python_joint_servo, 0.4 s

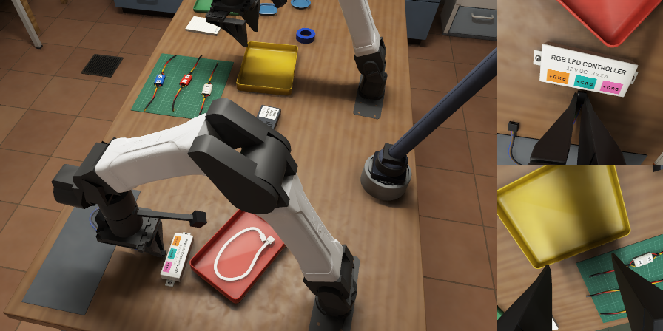R joints 0 27 72 83 89 3, 398 -296 117, -5 3 -100, 6 100 2, 75. L joints -2 29 92 60 90 4, 402 308 20, 0 0 -100, -10 99 0, 9. Camera 124 617 745, 19 -60 -78, -96 -29 -1
right.servo_j([-0.007, 0.480, 1.253, 1.457, 1.545, 0.057])
right.gripper.move(0.075)
left.servo_j([-0.033, 0.498, 1.608, 1.040, 1.568, 0.071])
left.gripper.move(0.009)

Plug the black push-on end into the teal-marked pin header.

left.servo_j([-0.033, 0.494, 1.606, 1.066, 1.568, 0.071])
left.gripper.move(0.000)
